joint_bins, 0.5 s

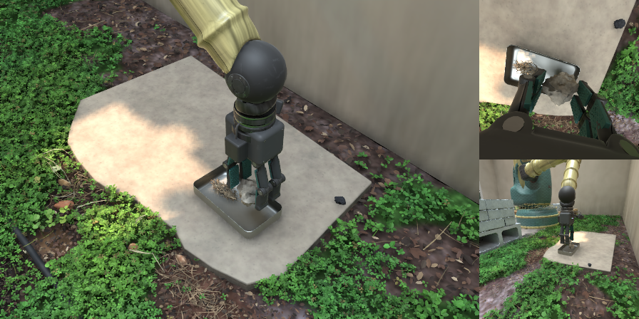R joints 100 8 -46 82 -110 47 101, 691 -670 102, 1 -1 -100, 1 -100 1, 58. Torso joints 33. Camera 279 -1078 721, 49 53 -69, 74 -67 1

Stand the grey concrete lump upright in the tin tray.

124 128 132 128 132 123 126 109 128
